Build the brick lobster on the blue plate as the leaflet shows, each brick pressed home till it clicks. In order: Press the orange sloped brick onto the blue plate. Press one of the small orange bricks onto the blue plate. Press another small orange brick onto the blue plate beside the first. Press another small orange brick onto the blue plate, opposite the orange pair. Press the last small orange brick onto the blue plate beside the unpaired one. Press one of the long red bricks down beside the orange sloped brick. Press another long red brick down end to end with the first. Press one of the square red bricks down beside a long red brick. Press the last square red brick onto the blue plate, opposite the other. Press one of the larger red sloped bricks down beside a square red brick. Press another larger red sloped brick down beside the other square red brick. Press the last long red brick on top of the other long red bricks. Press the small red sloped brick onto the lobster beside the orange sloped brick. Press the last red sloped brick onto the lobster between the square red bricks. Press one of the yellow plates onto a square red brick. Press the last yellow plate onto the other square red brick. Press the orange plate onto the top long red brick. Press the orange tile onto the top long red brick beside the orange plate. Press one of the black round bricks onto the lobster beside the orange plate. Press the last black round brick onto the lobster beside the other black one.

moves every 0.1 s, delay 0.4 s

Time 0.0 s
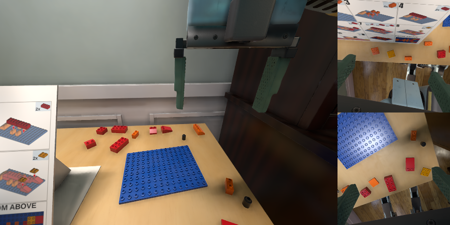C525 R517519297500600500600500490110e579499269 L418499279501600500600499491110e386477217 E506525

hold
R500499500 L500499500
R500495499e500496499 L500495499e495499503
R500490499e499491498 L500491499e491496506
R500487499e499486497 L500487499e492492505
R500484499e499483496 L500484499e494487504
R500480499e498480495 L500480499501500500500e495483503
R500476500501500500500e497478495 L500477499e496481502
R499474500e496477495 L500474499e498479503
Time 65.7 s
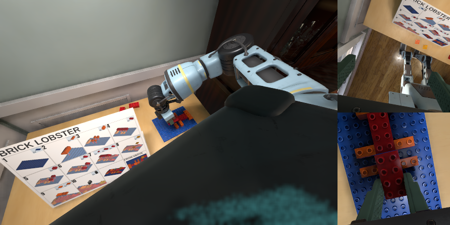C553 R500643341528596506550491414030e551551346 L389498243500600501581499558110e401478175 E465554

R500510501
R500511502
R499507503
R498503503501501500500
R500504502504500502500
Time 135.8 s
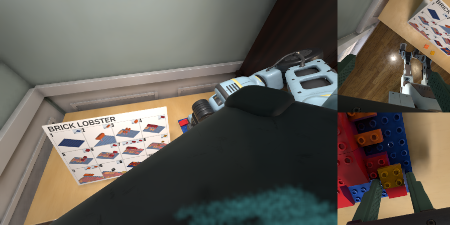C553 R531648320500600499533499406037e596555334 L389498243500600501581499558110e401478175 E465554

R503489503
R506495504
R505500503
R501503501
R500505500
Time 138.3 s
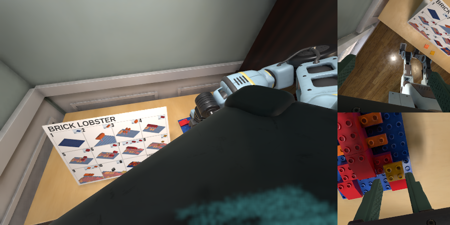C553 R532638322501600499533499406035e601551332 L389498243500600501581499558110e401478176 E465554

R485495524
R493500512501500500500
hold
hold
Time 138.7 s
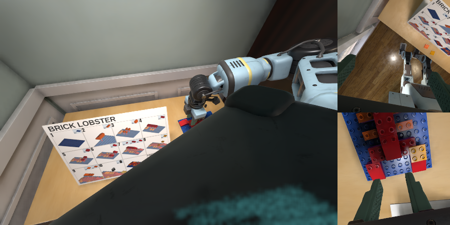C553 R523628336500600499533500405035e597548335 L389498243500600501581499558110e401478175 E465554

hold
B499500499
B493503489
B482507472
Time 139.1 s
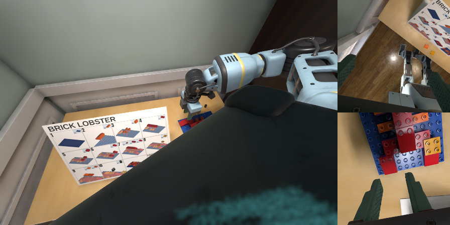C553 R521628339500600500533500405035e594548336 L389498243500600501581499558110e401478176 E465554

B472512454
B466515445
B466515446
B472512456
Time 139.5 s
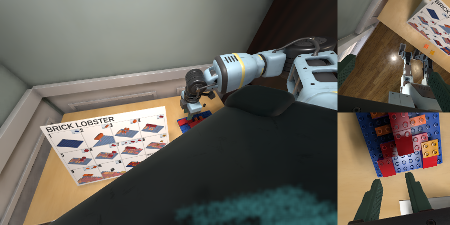C554 R522628339500600500533500405035e593548337 L389498243500600500581499558110e401478174 E465554

B484507474
hold
hold
hold
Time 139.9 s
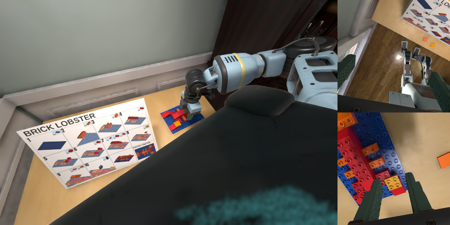C553 R521628339500600501533501406035e592548340 L389498243500600501581499558110e401478176 E465554

hold
hold
R500500499
hold
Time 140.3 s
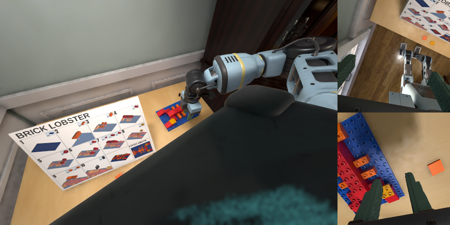C554 R522628339500600500533500405035e595548335 L389498243500600501581499558110e401478175 E465554

hold
hold
hold
R493500492500498500519
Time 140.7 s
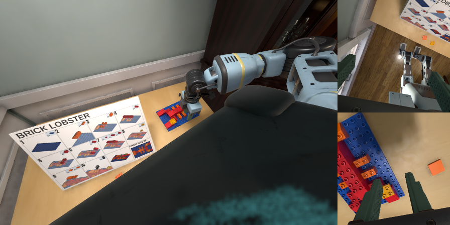C553 R521628339500600500533500405035e595548336 L389498243500600501581499558110e401478176 E465554

R484500482500494500500
R472500470500483500500
R464500460500471500500
R459500454500463500500e447504518
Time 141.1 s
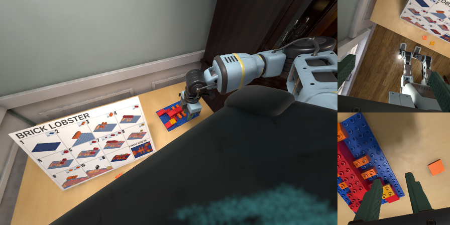C553 R521628339500600500533500406035e594548336 L389498243500600501581499558110e401478176 E465554

R457500453500459500500e439503516
R458500454500459500500e436503511
R458500453500458500500
R458500452500458500500
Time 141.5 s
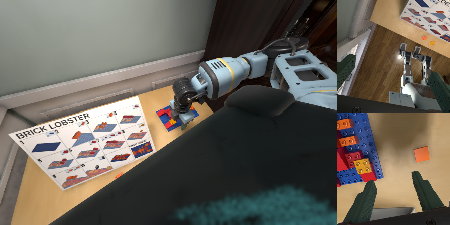C553 R508628324500600500561500421054e583550341 L389498243500600501581499558110e401478175 E465554

R458500452499459499500
R457500452499458499500e430501486
R458501454500458500500e433499480
R461508457500460501500e440503476
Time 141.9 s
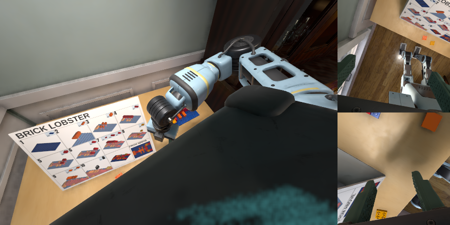C553 R488628301500600500598500480054e547552345 L389498243500600501581499558110e401478175 E465554

R467517462499463500500
R478527475499470500500
R489534488500478500500
R497533496500487501500
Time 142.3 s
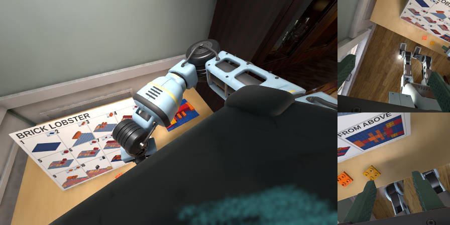C553 R471629283501600500594499535054e524553340 L389498243500600501581499558110e401478176 E465554

R499525500500494501500
R500514501
hold
R500500500
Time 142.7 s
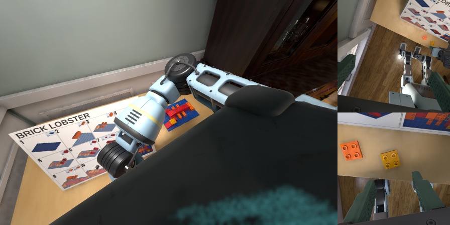C553 R463641274502600500572499570054e509558331 L389498243500600501581499558110e401478176 E465554

hold
R500501501500501500492
R498507502
R496514504500502500500
R497517503
R499516501
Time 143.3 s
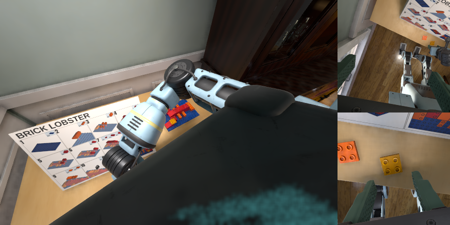C553 R463646274501600500570500572054e508562330 L389498243500600501581499558110e401478176 E465554

R500509500
R500503500500500500460
R500501500500500500460
R500500500500500500468
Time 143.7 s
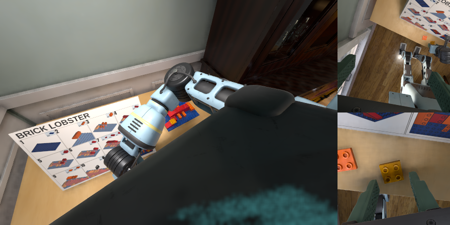C553 R462651275501600500571499570046e508565329 L389498243500600501581499558110e401478175 E465554

hold
R500499500
R500490500
R500478500500501500500
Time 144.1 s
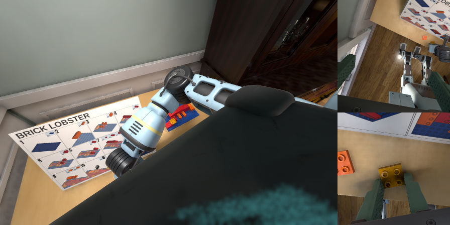C553 R462654275501600500571499570031e508567328 L389498243500600501581499558110e401478176 E465554

R500465500500502500500
R501455500500504500500
R501451500501507500500
R501451500501510499500
R500451500501512499500
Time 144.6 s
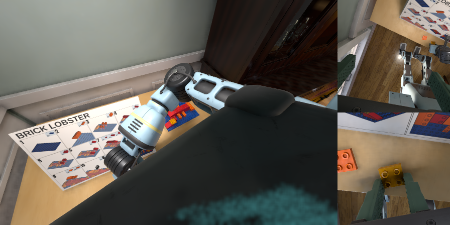C553 R462647275501600500572500569030e509562330 L389498243500600501581499558110e401478175 E465554

R500452500502513499500e499469503
R500451500502513499500
R501452500502513499500
R501452500502513500500
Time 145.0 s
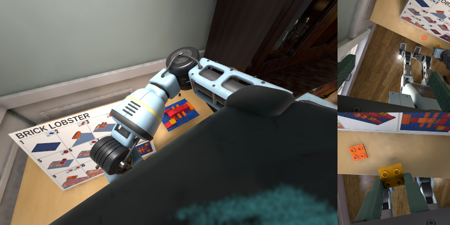C553 R462629275501600500578499562030e509553332 L389498243500600501581499558110e401478175 E465554

R501451501501513500500
R502451504501513499500
R503453512502514498500
R508466529502515498500e524476509
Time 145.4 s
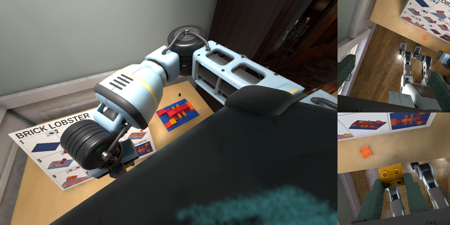C553 R462607275502600503589497545030e509540333 L389498243500600501581499558110e401478176 E465554

R513479546501516499500
R517491558502517499500
R518498562502517498500
R517500561502517498500
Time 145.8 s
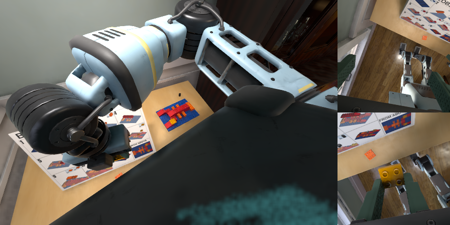C553 R463586278504600505596495526030e512528333 L389498243500600501581499558110e401478176 E465554

R517500560502517498500
R517500561502517498500
R517500562502517498500e532501505
R518500561502517498500e527500503
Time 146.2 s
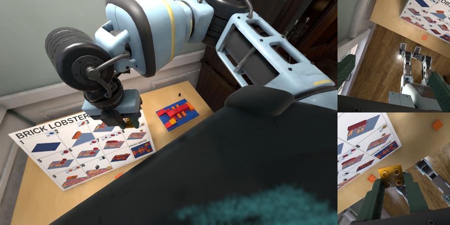C553 R471581304508600506600492498030e534526342 L389498243500600501581499558110e401478175 E465554

R517499561502517498500e522501502
R517501560501517498500e516502501
R516503557501517498500e511504501
R513516546501516498500
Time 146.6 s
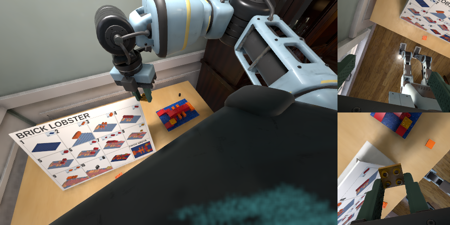C553 R477581328512599505596490475030e545527344 L389498243500600501581499558110e401478175 E465554

R509531532501514498500
R504535518501512499500
R501538506501510499500
R500539500501510499500
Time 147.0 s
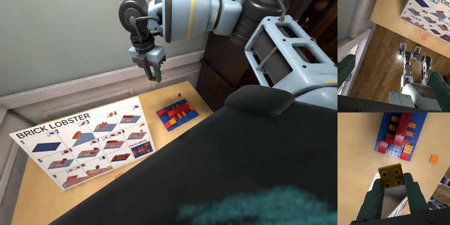C553 R485581354516599503586488451030e553528345 L389498243500600501581499558110e401478175 E465554

R500538499500510498500
R500538499500510498500
R499538500500511499500
R499537500500510499500
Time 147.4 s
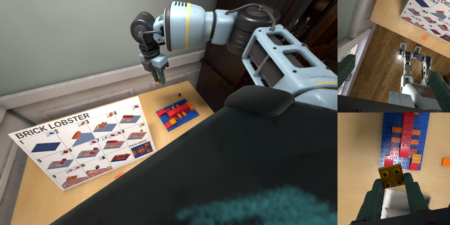C553 R488595363519598501575486436030e552535346 L389497243500600501581499558110e401478175 E465554

R500538499500509499500e493515499
R500538499500508500500
R500537500500507500500
R500538500500505499500
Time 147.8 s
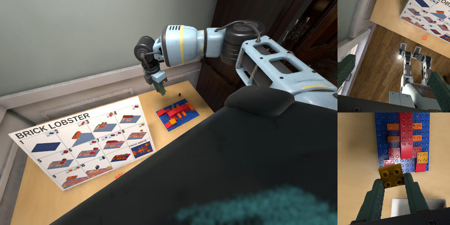C553 R488612362521598498564484424030e549543346 L389498243500600501581499558110e401478175 E465554

R499537500500504500500
R499532500
R500525500
R500514499500500500500
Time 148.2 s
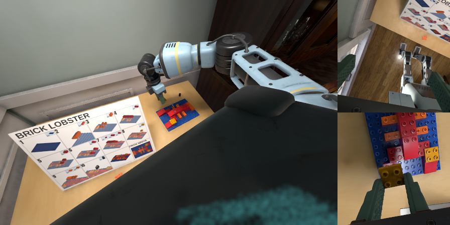C553 R488628362522597495553483417030e546551346 L389497243500600501581499558110e401478175 E465554

hold
hold
hold
hold
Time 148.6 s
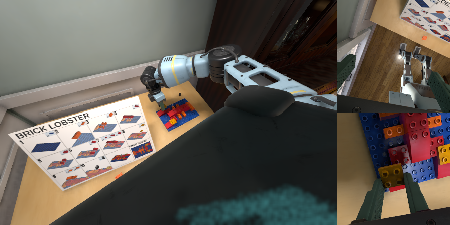C553 R488643362522597494550483415030e543559344 L389497243500600501581499558110e401478175 E465554

hold
hold
R499499500
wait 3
R504504500
R506507500501500500500
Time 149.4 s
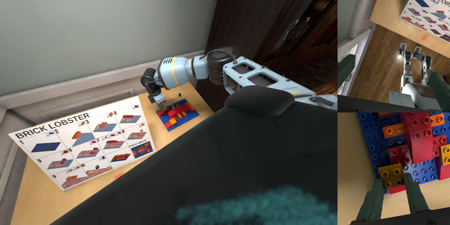C553 R488643362522597494550483415030e543559344 L389497243500600501581499558110e401478175 E465554

R505508500
R501506500
R501504501
R503501502500501500500
R504500500
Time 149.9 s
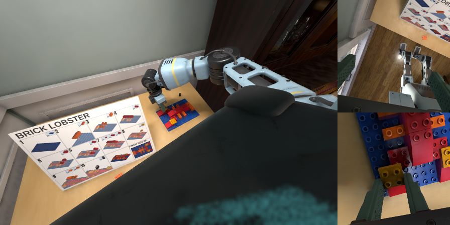C553 R489645362522597495550484415030e544560344 L389497243500600501581499558110e401478175 E465554

R503500497500499501500
R502502498501499506500
R502504499503500511500
R502508500503500514500
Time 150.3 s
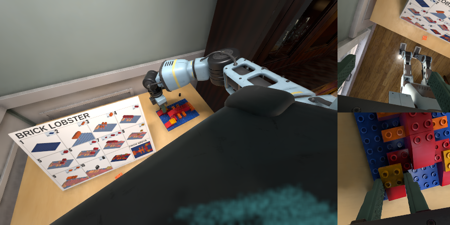C553 R490646362522597495550484415030e544560344 L389497243500600501581499558110e401478176 E465554

R501512500502500515500
R501512500501500510500
R501510500
R501506500500500499500
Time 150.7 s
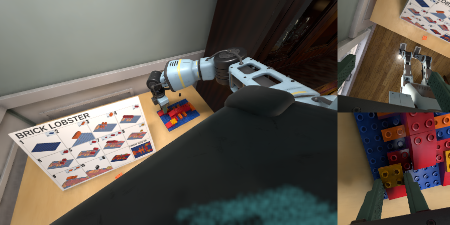C553 R491647362514599497551490415030e551560345 L389498243500600501581499558110e401478176 E465554

R501502500500500498500
R501501500
hold
hold
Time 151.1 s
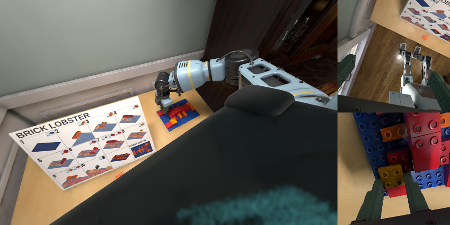C553 R490648362499600499552500415031e558560345 L389498243500600501581499558110e401478176 E465554

hold
R501501500500500499510
R501501500500500499507
hold
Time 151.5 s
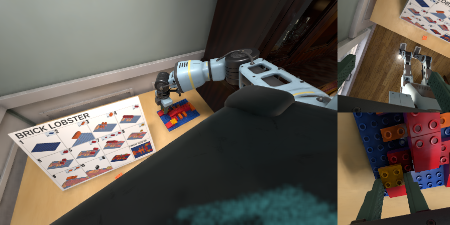C553 R491647362500600499552500415030e558560344 L389497243500600501581499558110e401478176 E465554

hold
R500499500
R500493500
R500488500500500500462
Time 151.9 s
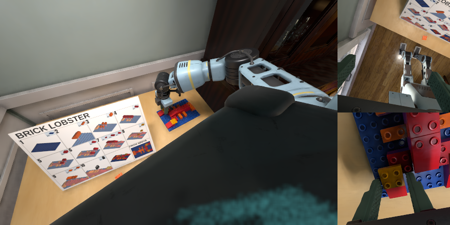C553 R491648362501600500552499415037e558560344 L389497243500600501581499558110e401478175 E465554

R503491501
R506497501
R504501500
R501502500
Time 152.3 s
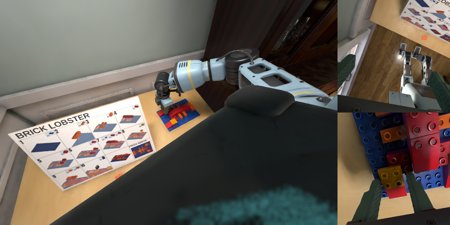C553 R491647361501600499552499415037e559560344 L389497243500600501581499558110e401478175 E465554

R500505500
R500506500
R500507500
R500509500
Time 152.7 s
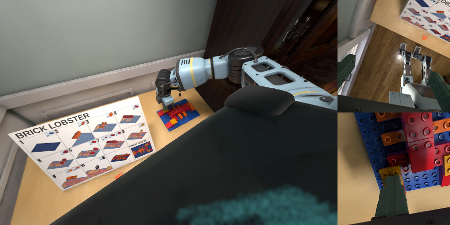C553 R492644362501600499552499415000e560558345 L389497243500600501581499558110e401478175 E465554

hold
hold
R500504500e498498500
R500498500500500500535
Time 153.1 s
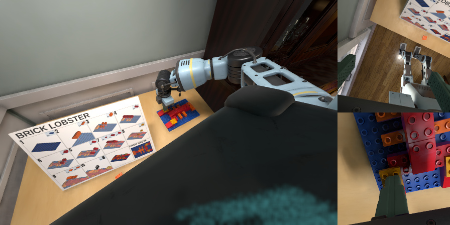C553 R492645362501600500552499415000e560559345 L389497243500600501581499558110e401478176 E465554

R500488499
R500481499
R500485500
hold
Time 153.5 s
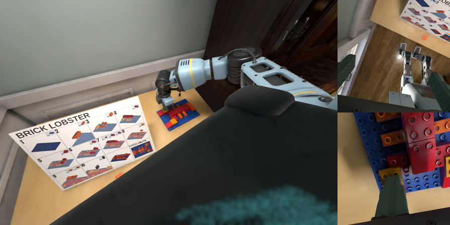C553 R492646362501600499552499415000e560558345 L389498243500600501581499558110e401478176 E465554

hold
hold
R500500500
hold
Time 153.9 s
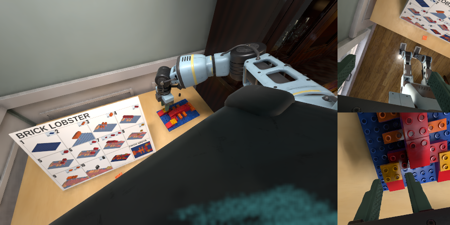C553 R492640362501600500552499415035e561556345 L389498243500600501581499558110e401478176 E465554

R501497497500499499519
R503491491500498499500
R506491477500492500500
R511497459500482501500
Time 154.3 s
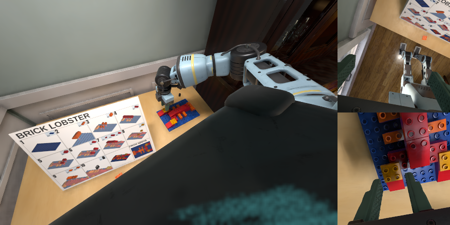C553 R492640362501600500552499414035e561556345 L389498243500600501581499558110e401478175 E465554

R515503447500474500500
R516506442500469500500e514499498
R517506440500466500500e510500498
R517505441500466500500e506503498
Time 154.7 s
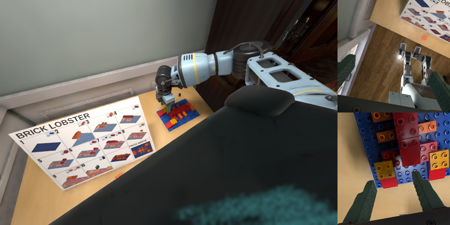C553 R494637357501600500557499418054e564554345 L389498243500600501581499558110e401478175 E465554

R513506440499466499500e496506500
R505507439499466499500e482509502
R490506442500466500500e463512503
R472505449500466500500e444512502
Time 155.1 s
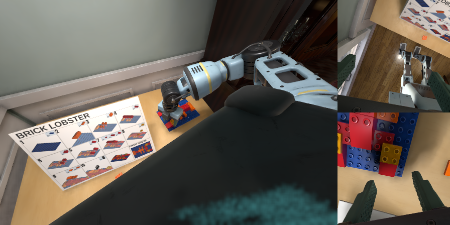C553 R500639333501600501587500450054e570554344 L389498243500600501581499558110e401478176 E465554

R458505458499466499500e432510498
R448504466499466499500e428506492
R444504471499468500500e431504487
R444504473499472500500e437503482
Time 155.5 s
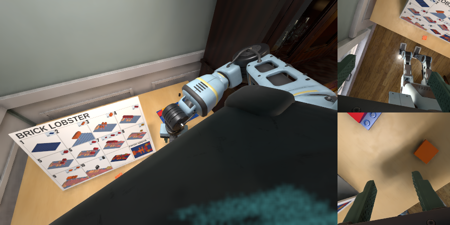C553 R502641307500600500600500500054e563558345 L389498243500600501581499558110e401478176 E465554

R444504473500480500500e442505477
R443503473500490501500e447507472
R446504473
R447504473
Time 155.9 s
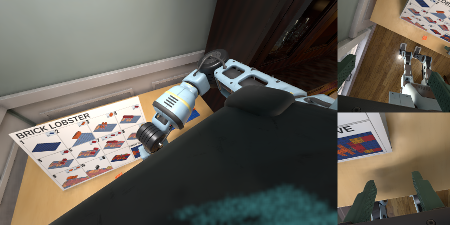C553 R481643291501600500587499549054e533561341 L389498243500600501581499558110e401478176 E465554

R456505478
R472509486
R486509494
hold
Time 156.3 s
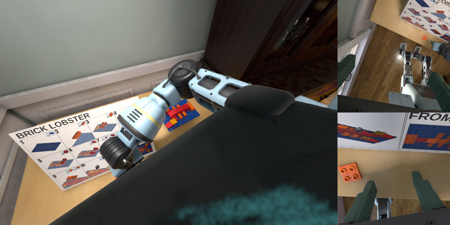C553 R454645278501600500576499565054e504565326 L389498243500600501581499558110e401478176 E465554

R499501500500500500500
hold
hold
R501506500500500500492
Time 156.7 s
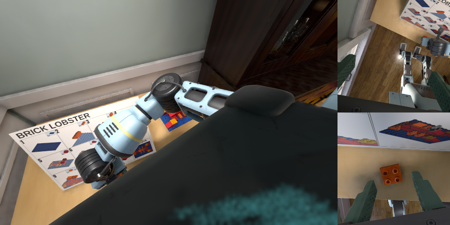C553 R443648272501600500577499564054e498568319 L389498243500600501581499558110e401478176 E465554

R501511500
R500513500
R499511501
R500507500
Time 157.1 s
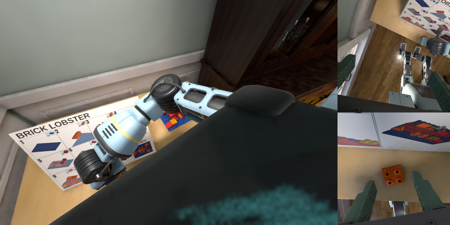C553 R443649272501600500577499564054e498568319 L389498243500600501581499558110e401478176 E465554

R500503500500500500460
R500500500500500500460
R500500500500500500468
hold
